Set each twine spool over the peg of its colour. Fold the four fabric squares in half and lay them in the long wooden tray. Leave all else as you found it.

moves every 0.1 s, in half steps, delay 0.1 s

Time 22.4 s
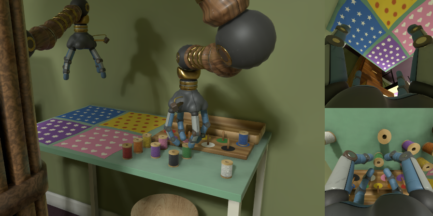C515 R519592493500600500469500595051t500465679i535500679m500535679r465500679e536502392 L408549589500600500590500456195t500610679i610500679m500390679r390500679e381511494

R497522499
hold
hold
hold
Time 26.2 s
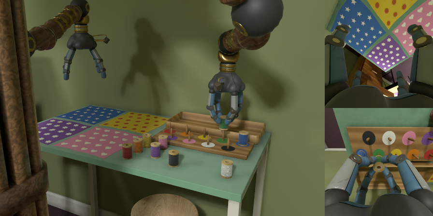C515 R556581522499600500469500595028t500477678i524500679m500524678r475500679e548488420 L408549589500600500590500456195t500610679i610500679m500390679r390500679e381511493

hold
R497502499e504494509
R497508499
R500510500
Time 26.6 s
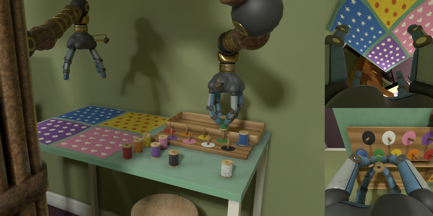C515 R556581522500600500469500595028t500477678i524500679m500524678r475500679e549487420 L408549589500600500590500456195t500610679i610500679m500390679r390500679e381511493

R497508499
R497508499
R499508498
R499508498
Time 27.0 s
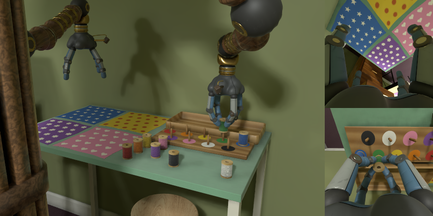C515 R556584522500600500469500595028t500477678i524500679m499524678r475500679e548488421 L408549589500600500590500456195t500610679i610500679m500390679r390500679e381511493

R497510499
R497510499
R497508497
R499508496
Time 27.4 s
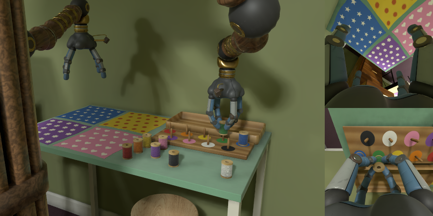C515 R556587522500600500469500595028t500477678i524500679m499524678r475500679e547489421 L408549589500600500590500456195t500610679i610500679m500390679r390500679e381511493

R499508498
R499508498
R497508499
R497508499
